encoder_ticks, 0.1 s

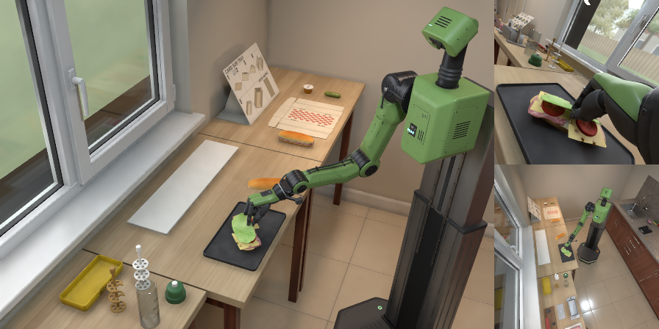R joints 2 12 91 -32 23, 574 -247 61, 43 4 -90, 88 -23 41, 0, tips 14 39 126, 17 52 126, 6 44 69, -10 41 61. Torso joints 855. Base. Camera 1228 1082 1281, -36 -75 -55, -91 42 2
2069,2184,3086,1681,2304,0,14,39,126,17,52,126,6,44,69,-10,41,61,855,0,0,2048

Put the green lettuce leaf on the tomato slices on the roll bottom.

2049,2186,3118,1668,2308,6,15,31,125,15,63,126,6,44,73,-10,40,66,855,0,0,2048
